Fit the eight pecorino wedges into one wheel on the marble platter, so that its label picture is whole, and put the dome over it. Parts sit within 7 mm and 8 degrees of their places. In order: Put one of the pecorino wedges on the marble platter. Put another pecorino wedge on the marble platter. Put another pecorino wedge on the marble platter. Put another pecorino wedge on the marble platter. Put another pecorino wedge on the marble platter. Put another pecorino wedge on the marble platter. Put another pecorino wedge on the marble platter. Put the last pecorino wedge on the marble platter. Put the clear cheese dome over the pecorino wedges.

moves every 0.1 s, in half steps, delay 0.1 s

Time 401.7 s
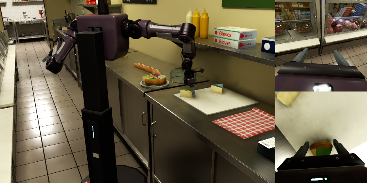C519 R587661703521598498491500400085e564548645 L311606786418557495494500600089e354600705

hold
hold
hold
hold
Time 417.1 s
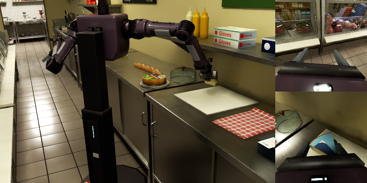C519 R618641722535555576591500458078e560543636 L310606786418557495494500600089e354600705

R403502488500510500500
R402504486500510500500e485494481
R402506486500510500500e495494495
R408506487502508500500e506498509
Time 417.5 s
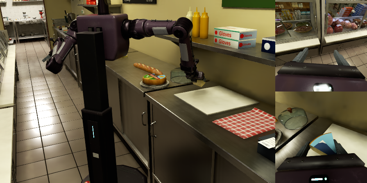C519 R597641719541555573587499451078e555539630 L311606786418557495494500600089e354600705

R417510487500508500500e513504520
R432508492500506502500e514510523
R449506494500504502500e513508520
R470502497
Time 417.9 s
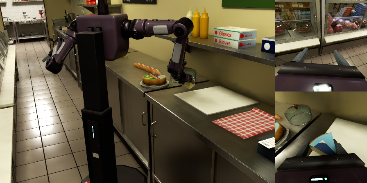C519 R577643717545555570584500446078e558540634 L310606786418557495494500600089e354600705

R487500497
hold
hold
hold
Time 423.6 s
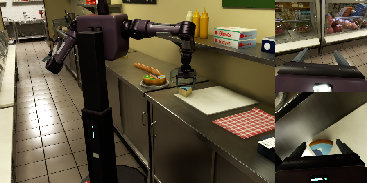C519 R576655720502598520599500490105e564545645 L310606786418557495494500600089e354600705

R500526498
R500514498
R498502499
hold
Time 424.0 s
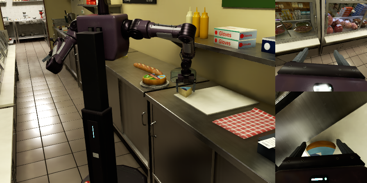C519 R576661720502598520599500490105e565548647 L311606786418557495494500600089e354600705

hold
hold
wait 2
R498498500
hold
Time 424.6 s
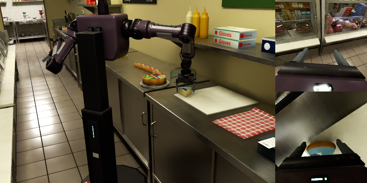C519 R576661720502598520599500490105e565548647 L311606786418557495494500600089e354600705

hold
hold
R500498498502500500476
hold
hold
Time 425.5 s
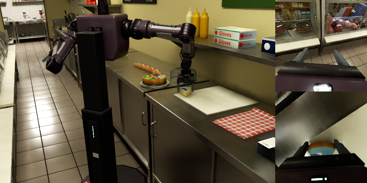C519 R576661720502598521599500490089e565548646 L310606786418557495494500600089e354600705

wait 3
R498480499
R496458501498500499500
R492438510498502499500
R483430523500506500500
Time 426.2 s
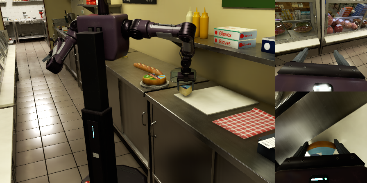C519 R576657721502598521599500490089e565546645 L311606786418557495494500600089e354600705

R470436548500510500500
R457452570500514500500
R449470586500516500500
R446482591500516500500
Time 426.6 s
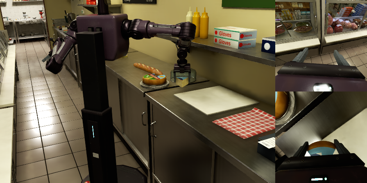C519 R570644731504598521598500482089e566548648 L310606786418557495494500600089e354600705

R446488591500516500500e516550591
R445492589500516500500e511540598
R445494589500514500500e502542602
R445496587500514500500e494540604
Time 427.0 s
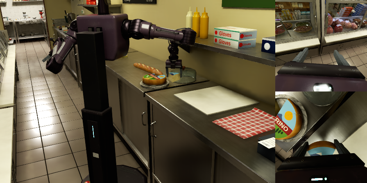C519 R559641751506598520595500470089e569558667 L311606786418557495494500600089e354600705

R445498587500516500500e489520610
R445498589500516500500e486494614
R445498589500516500500e480478614
R447500587500516500500e471476610
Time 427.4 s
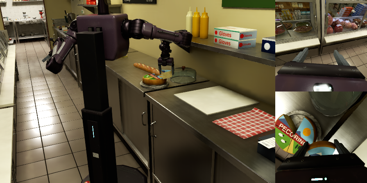C519 R547641772509598519591500459089e567563692 L310606786418557495494500600089e354600705

R450500584502514500500e461486602
R454500575500514500500e456490591
R461500559500512500500e458490574
R471500544502506500500e465492553
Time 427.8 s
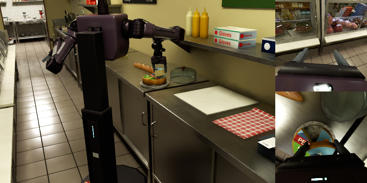C519 R535642793511598517585500447089e557558718 L310607786418557495494500600089e354600705

R485498524502504500500
R496496507
hold
hold
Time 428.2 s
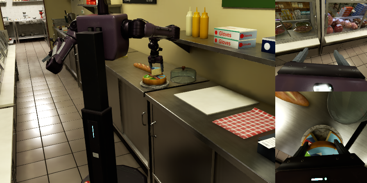C519 R532643798512598517583499445089e555558722 L310607786418557495494500600089e354600705

hold
hold
R500498498
hold
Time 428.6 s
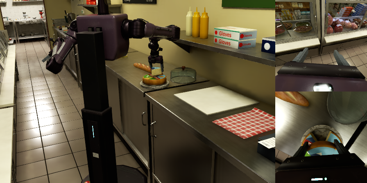C519 R532643798512598518583500445089e555558722 L310607786418557495494500600089e354600705

R508498506
R521496526502498500500
R526494539504498499500
R526494539503498497500
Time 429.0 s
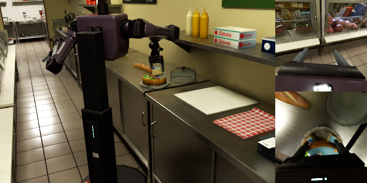C519 R534643801512598518584500445089e554558723 L310607786418557495494500600089e354600705

R522498530503500497500
R514502517504500499500
R508510508
R503522503504500499500
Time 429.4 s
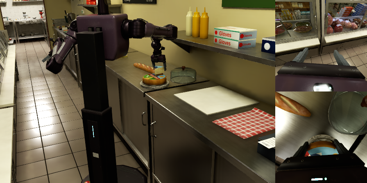C519 R539643809514597521584500446089e551558726 L310607786418557495494500600089e354600705

R502536500503498497500
R501548498503498497500
R499548496
R501536496
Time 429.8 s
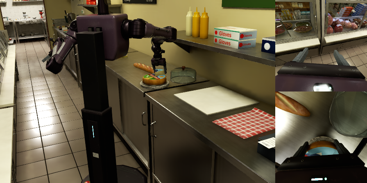C519 R539653810515596523585499447089e549563726 L310607786418557495494500600089e354600705

R501520498
R499506496
hold
R499500496
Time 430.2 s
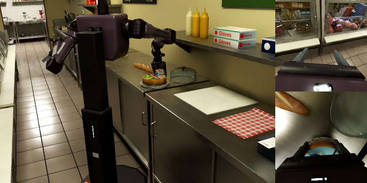C519 R539657810515596523585499447089e548564727 L310607786418557495494500600089e354600705

hold
R501502496500500502512
hold
hold
hold
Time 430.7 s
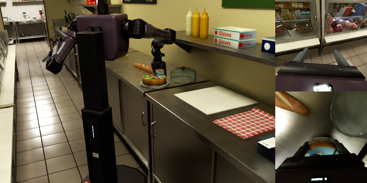C519 R539657810515596523585499447089e548564727 L310607786418557495494500600089e354600705

hold
hold
R503498512497502503500
R508502533491504506500
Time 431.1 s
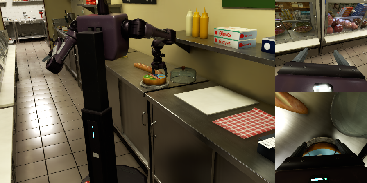C519 R539658810515596523585500447101e547564728 L310607786418557495494500600089e354600705

R491504549490504509500e419496565
R453504554e405496566
R438500540
R458498504
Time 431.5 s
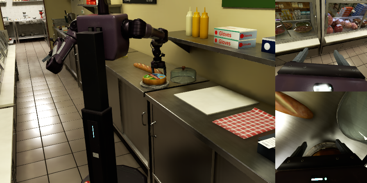C519 R535659820510598517583501445101e533564739 L310607786418557495494500600089e354600705

R485498481
R497498480
R499498488
hold
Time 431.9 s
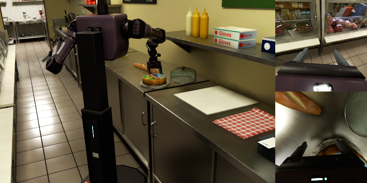C519 R529659819511598518583501445101e533564739 L311606786418557495494500600089e354600705

hold
hold
hold
hold
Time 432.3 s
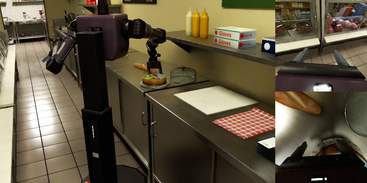C519 R529659819511598517583500445101e533564739 L310607786418557495494500600089e354600705

hold
R502498493
R502498493
R502498493
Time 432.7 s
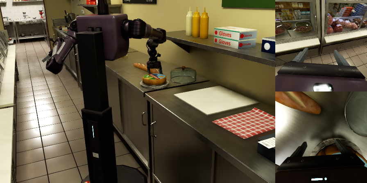C519 R529659819511598517583500445101e534564738 L310607786418557495494500600089e354600705

hold
hold
hold
R503478505
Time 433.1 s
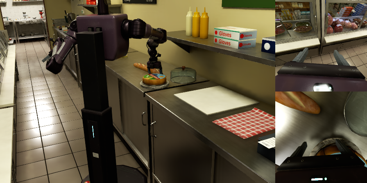C519 R529659819511598517583500445101e534564738 L310607786418557495494500600089e354600705

R509456510
R517436502
R530430489502500500500
R558440474511502493500
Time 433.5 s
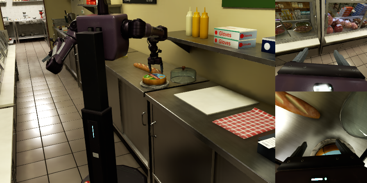C519 R532648820511598518583501445101e536560738 L310607786418557495494500600089e354600705

R584460464520504487500
R597472460528506481500
R598476464537508475500
R587482469544510469500
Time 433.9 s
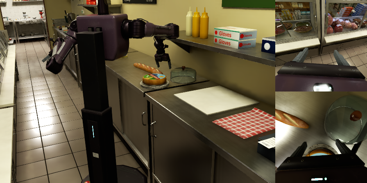C519 R551639813524591534581500442101e553555724 L310606786418557495494500600089e354600705

R576484474545510467500
R567484478545510465500
R561484479543510463500e522492454
R555486479541510465500
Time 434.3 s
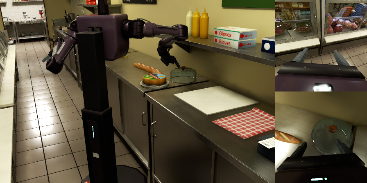C519 R569636807551562560576500435101e566555703 L310607786418557495494500600089e354600705

R549486482539510466500
R539490482530508472500
R530490487524504478500e490496527
R517492494515502486500e492506518
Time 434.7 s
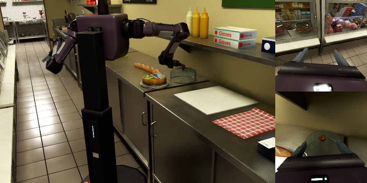C519 R578633803565535568572500431101e565553704 L310607786418557495494500600089e354600705

R505496497e497510505
R501498498
hold
hold
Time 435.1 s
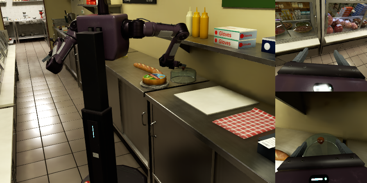C519 R579633803566531568572500430101e565554705 L310607786418557495494500600089e354600705

hold
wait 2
R496500499
hold
hold
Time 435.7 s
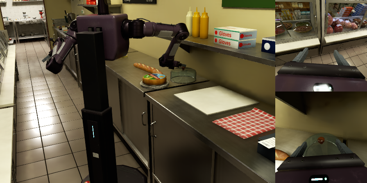C519 R578633803566531568572500430101e565554705 L310607786418557495494500600089e354600705

hold
R513510513500500500469e495522505
R528522530e489538507
R536528537
R536528539
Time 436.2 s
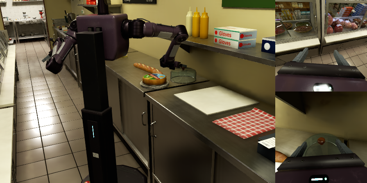C519 R581636807566531568572500430101e564558706 L310607786418557495494500600089e354600705

R530522532
R522516522
R511506510
hold
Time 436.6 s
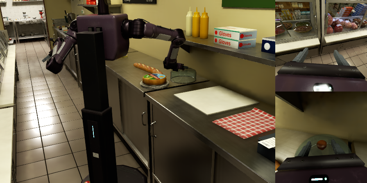C519 R588641815566531568572500430070e560564710 L310607786418557495494500600089e354600705

hold
hold
hold
hold
R500498498502500500460
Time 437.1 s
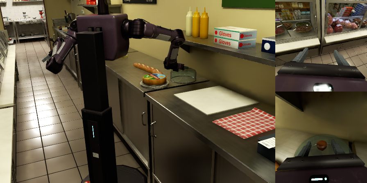C519 R588641815566531568572500430070e560564711 L310607786418557495494500600089e354600705

R499498496502500500460
R499500496500500498460
hold
R500498498500500500460
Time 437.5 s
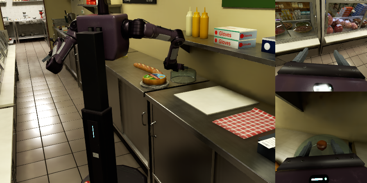C519 R588641815566530568572500430059e560564711 L310607786418557495494500600089e354600705

R501498498500500502473
hold
hold
hold
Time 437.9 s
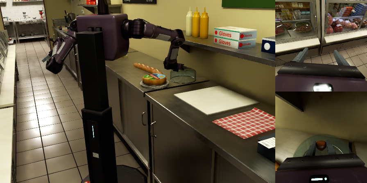C519 R588641815566531568572500430033e560564711 L310607786418557495494500600089e354600705

hold
hold
hold
R501498498500500500500
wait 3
R499478496
R497456495
R486438491502502500500
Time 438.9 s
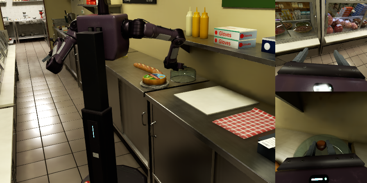C519 R588639815566531568572500430033e560563710 L310607786418557495494500600089e354600705

R467430483
R447430476
R429436472
R416460467
